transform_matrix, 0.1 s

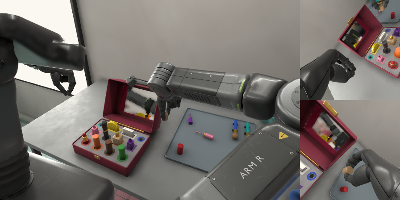R 521 -121 155, 1 -1 -100, 100 5 1, 19, tips 15 31 124, 23 66 125, 6 65 125, -10 43 56, -22 42 51. L 466 257 208, 0 -1 -100, -84 55 0, 0, tips 15 -41 124, 24 -50 125, 6 -50 125, -10 -41 60, -21 -41 54. Base. Camera -7 -254 559, 80 29 -53, 34 -94 0
right matrix: -0.053 0.999 0.013 0.521 0.999 0.053 -0.006 -0.121 -0.007 0.013 -1.000 0.155; gripper: 0.019; thumb: 0.015 0.031 0.124; index: 0.023 0.066 0.125; middle: 0.006 0.065 0.125; ring: -0.010 0.043 0.056; little: -0.022 0.042 0.051
left matrix: -0.548 -0.836 -0.001 0.466 -0.836 0.548 -0.007 0.257 0.006 -0.003 -1.000 0.208; gripper: 0.000; thumb: 0.015 -0.041 0.124; index: 0.024 -0.050 0.125; middle: 0.006 -0.050 0.125; ring: -0.010 -0.041 0.060; little: -0.021 -0.041 0.054
base: 0.000 0.000 0.000

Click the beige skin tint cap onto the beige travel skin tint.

right matrix: -0.079 0.997 0.000 0.488 0.997 0.079 -0.002 -0.076 -0.002 0.000 -1.000 0.157; gripper: 0.004; thumb: 0.014 0.041 0.122; index: 0.023 0.063 0.124; middle: 0.006 0.057 0.123; little: -0.021 0.041 0.051
left matrix: -0.478 -0.878 -0.004 0.478 -0.878 0.478 -0.004 0.286 0.005 0.002 -1.000 0.218; thumb: 0.016 -0.044 0.123; index: 0.023 -0.048 0.125; middle: 0.006 -0.049 0.124; little: -0.021 -0.040 0.055
